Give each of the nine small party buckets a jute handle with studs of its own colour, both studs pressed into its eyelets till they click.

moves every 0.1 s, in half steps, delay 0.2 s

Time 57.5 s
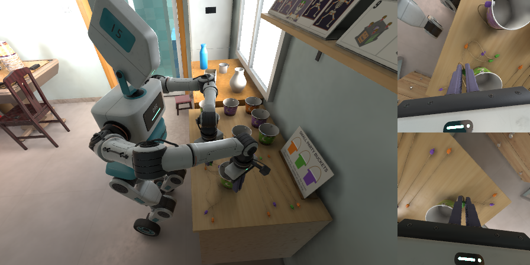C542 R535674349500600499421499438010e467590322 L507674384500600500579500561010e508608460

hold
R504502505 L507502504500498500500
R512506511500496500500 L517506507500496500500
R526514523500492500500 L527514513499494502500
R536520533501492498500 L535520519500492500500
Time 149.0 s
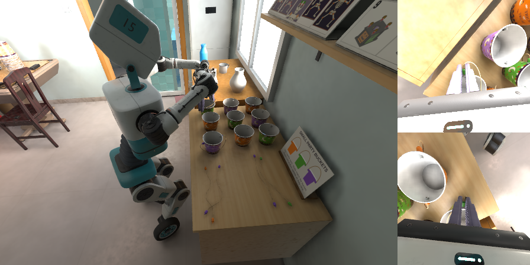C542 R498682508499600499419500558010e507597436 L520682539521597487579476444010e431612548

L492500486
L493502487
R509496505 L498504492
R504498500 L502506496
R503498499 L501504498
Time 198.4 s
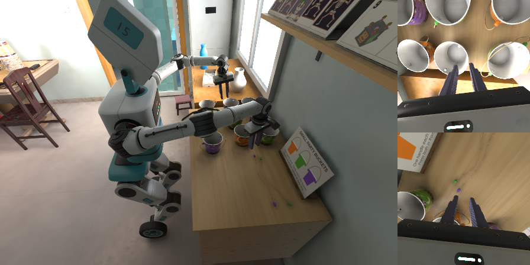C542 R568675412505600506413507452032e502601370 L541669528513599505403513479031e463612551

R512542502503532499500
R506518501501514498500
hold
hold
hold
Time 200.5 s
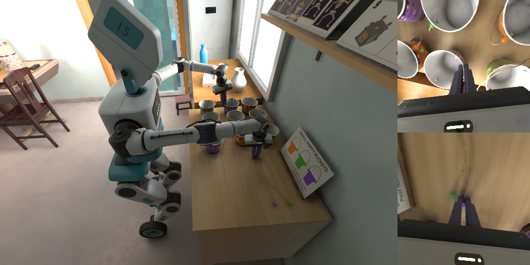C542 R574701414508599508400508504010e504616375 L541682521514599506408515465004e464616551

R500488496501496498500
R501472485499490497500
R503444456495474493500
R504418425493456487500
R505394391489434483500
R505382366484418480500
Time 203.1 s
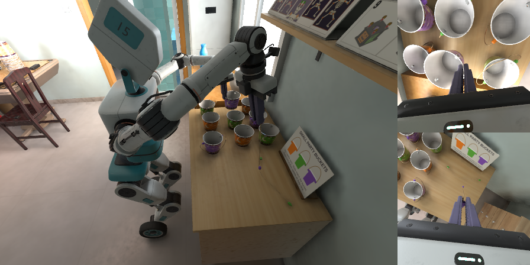C542 R547599372524597501546490412010e474567335 L540661517515599504405515472004e465608549

R409502583491448516500 L489456364500562500500
R409502580493448517500 L489482362498562499500
R409506580496448516500e501488528 L489496362497562501500
R412512578497450514500 L490500360499564502500e543488430
R424530568498458512500 L490506360500562500500
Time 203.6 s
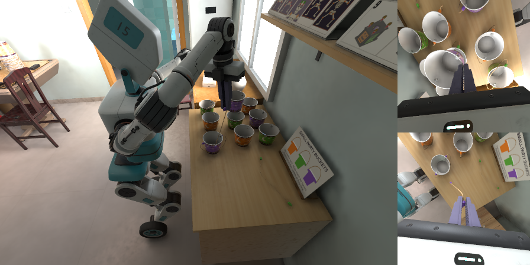C542 R521599394511599500584491446010e473563339 L538643483515599497404515524004e477600535

R441550554499466511500 L489512362498562499500
R463572535501478510500 L490530360498562499500
R482588517502490505500 L490550363498562499500
R491596500e515528472 L491572370498558499500
R494596485502498501500e509530462 L492586382498552499500
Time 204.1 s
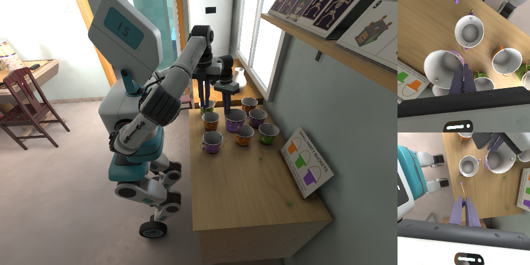C542 R503610410501600499598499479010e475564344 L535647444509599489435514575004e490599512

R492596459e502538442 L494596410498540499500
R488596430e491548420 L496600441498528499500
R480594398e471560398 L498586470498514499500
R476592377e451572385 L500566491498504499500
R473586369e434582387 L500544500
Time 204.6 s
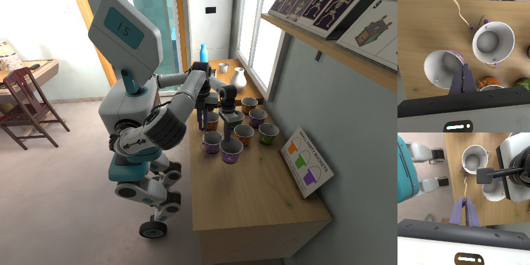C542 R500637401500600500598500481010e477574330 L532671415503599486474514596004e496612491

R473574369e421588398 L502526501
R476552385e423580424 L502512501
R482532408e431564447
R490514440
R494504465 L499500502500500500528
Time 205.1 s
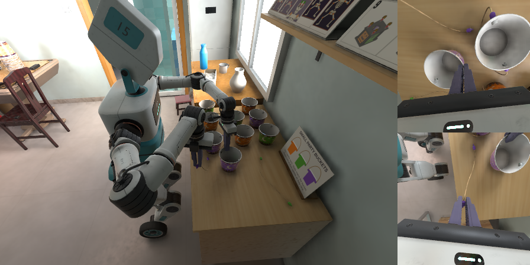C542 R493658367500600501598500481010e458597300 L533682414503599485476515596004e496617491

R500498484
hold
hold
hold
hold
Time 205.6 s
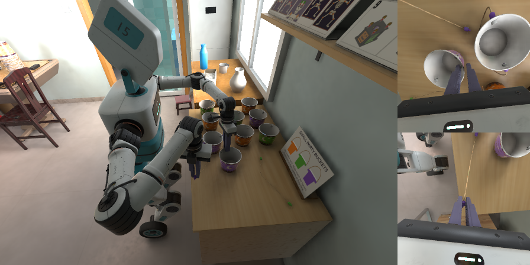C542 R492660358500600500598500481010e451603296 L532682414503599485476515596027e496618491

R500500500
hold
hold
hold
L494484499502492501500
L486468497504482502500
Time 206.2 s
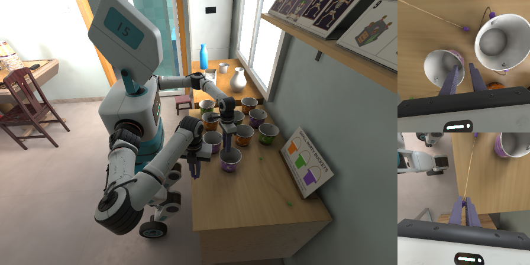C542 R492660358500600500598500481010e451603296 L532682414503599485476515596032e496618491

L472454494504468505500
L459448491506454506500
L449464488510440507500
L443494487511430508500
L439530487511428506500
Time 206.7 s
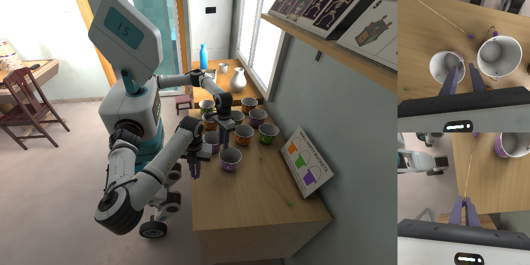C542 R492660358500600500598500481010e451603296 L526672413504599489453511588032e496611489

L440558488511428504500
L447580489510436503500
L456586490508446502500
L468568492504462500500
L480542496503476499500
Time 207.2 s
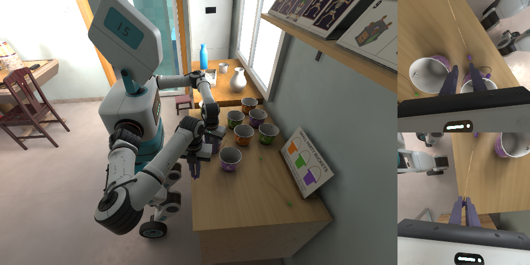C542 R492660358500600500598500481010e451603296 L511683409502600502409501541032e495613482

L491518500
L498504499500498500500
hold
L500500500
L500500500500500500497
L500506500
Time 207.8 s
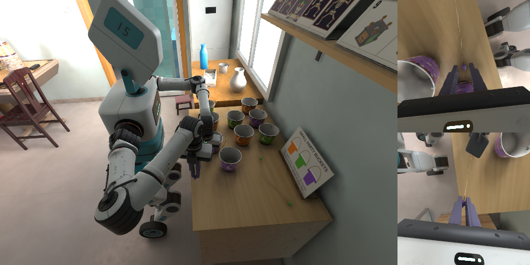C542 R492660358500600500598500481010e451603296 L506693408501600505402500521032e495617479

L500514500
L500524500500500500495
L500530500500500500493
L500528500
L500522500
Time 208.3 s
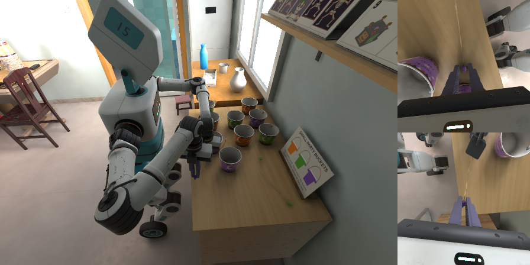C542 R492660358500600500598500481010e451603296 L506697408501600505402500521022e495619479

L501512498
L501504498500500500478
hold
hold
hold
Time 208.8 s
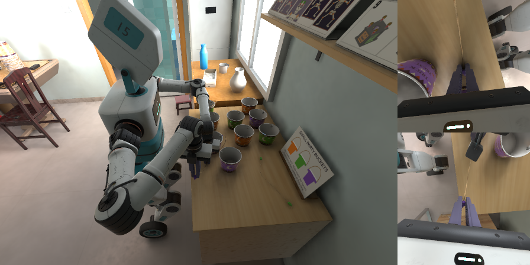C542 R492660358500600500598500481010e451603296 L506701408501600505402500521010e495622478

L502498501
R500508500 L502486501
R500518500 L500468500
R501534503 L498438499497500501500
R504548505500504500500 L497412496495502502500
R514550503500514500500 L498408499494514503500
R530546503503530499500 L499420502496530503500
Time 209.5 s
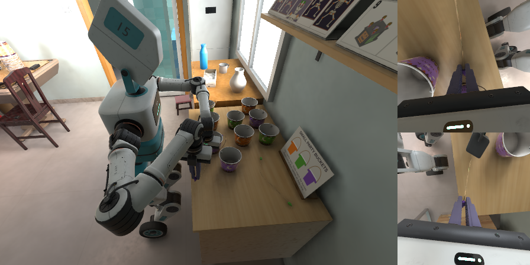C542 R492665358500600500598500481010e451605296 L506693408501600504402500521010e495618479

R553530504504552497500 L496446507497552501500
R572514505504572497500e537478520 L497472510499572502500
R588504509504588497500e546470528 L500490509499588502500
R598500512503598499500e556472535 L498498504500598500500
R599500520504602500500e559476541 L496502498501600498500
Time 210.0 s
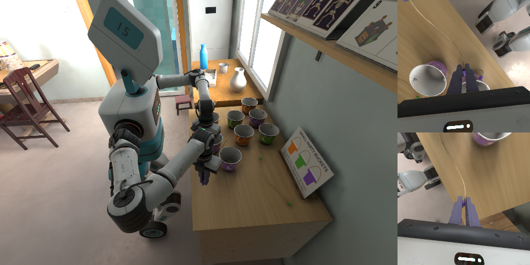C542 R503675359500600502583501445010e458604299 L505675409500600500418500557010e495610483

R597500528507602499500e558480545 L499502493500600500500
R593498535507602499500e558480552 L503500486500600500500
R587498541506600501500 L507500479500600500500
R575498543506590501500 L512500474500590500500
R559498539506576501500 L516500475501576498500
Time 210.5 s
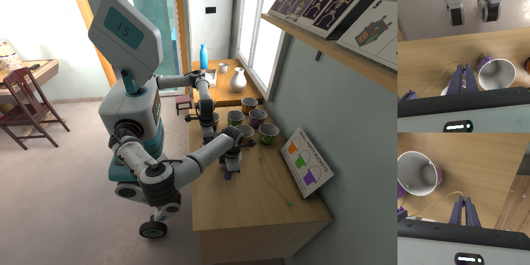C542 R527675365501600505511505401010e475597311 L505675408500600500490500599010e495612482

R539498528504554500500 L514500483501554498500
R522498519502532501500 L508500489498532499500
R509498509500516500500 L503500495498516499500
hold
L500500500
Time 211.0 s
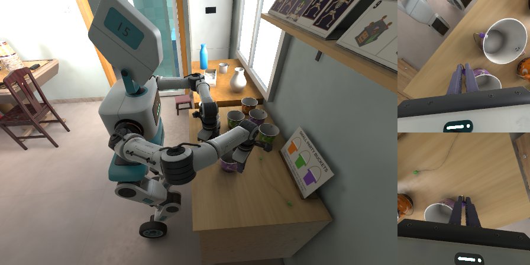C542 R544675374504600507444508418010e485595322 L508675402500600500556500583010e495612476

hold
hold
R503502506 L506504506
R508506515 L514508512
R516514529 L523514524
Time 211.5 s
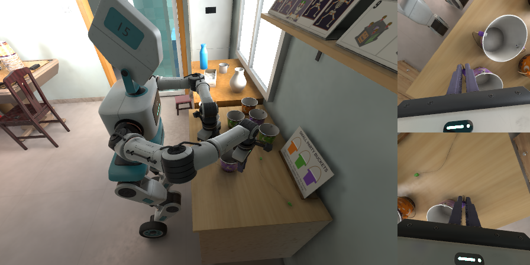C542 R544675375504600507440508420010e485595323 L508675402500600500560500580010e495612476

R524520540 L530520532
R526522544 L532522538
R526522539 L530522537
R520516529 L523516529
R513508518 L516510518
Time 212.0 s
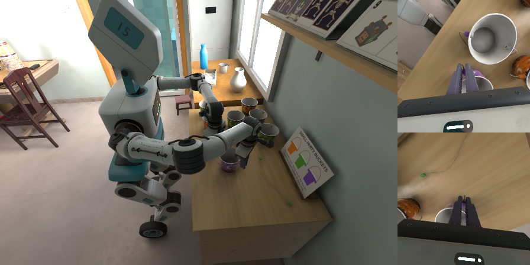C542 R549679383504600507441508420010e491597331 L515679409500600500560500580010e496615482

R503504511 L509504505
R496502507 L505502498
R494500503 L505500496
R495498502 L505500496
R496500503 L504500497
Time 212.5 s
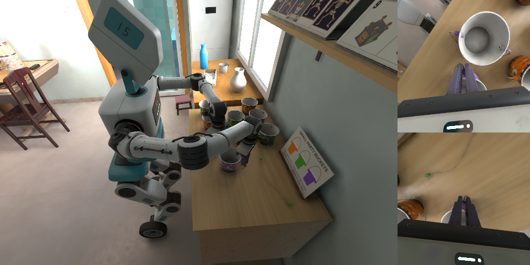C542 R552681388504600507441508420010e494598335 L519682413500600500560500580010e496616485

R499502502
R497504501 L501502498
R497506501 L501504498
R497506501 L502506496
R499504502 L503504499
L503502499
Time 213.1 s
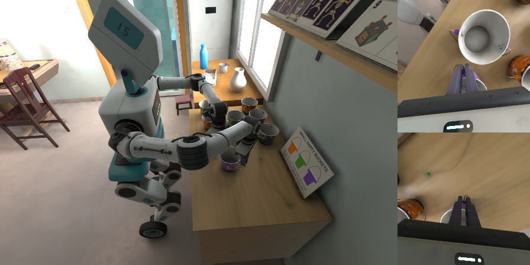C542 R551682389504600507441508420010e493598335 L520682413500600500560500580010e496616484

R496502503 L504502497
R495500504e499492502 L505500496
R493500505 L507500495
R491500509 L511500492
R487498511 L514498492
